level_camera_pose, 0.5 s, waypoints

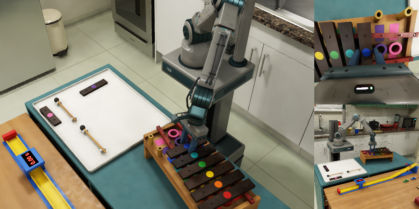R 109 1012 862, -18 98 -10, -49 0 87, 43. Base. Camera 1181, 0 68 73, 100 0 0
R527753465482598490451500587043 B500500500

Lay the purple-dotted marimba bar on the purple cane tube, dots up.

R522747472482598490450500586039
